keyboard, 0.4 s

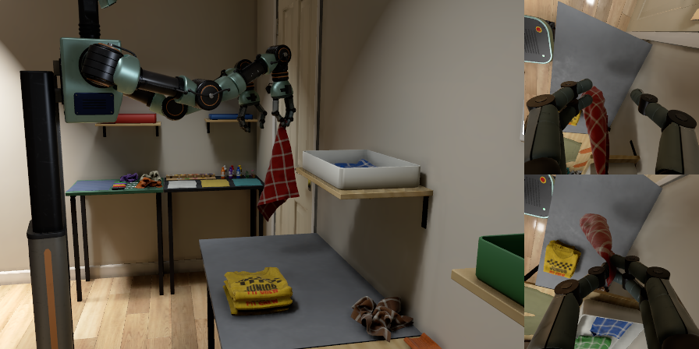R 81 114 1683, 11 99 8, 77 -13 63, 0, tips 0 -6 146, 12 6 146, -12 4 147. L -32 148 1897, 18 98 0, 86 -16 48, 50, tips 0 34 145, 12 -33 147, -12 -33 146. Base. Camera 1413, 0 18 98, 100 -1 0

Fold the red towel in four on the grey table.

-
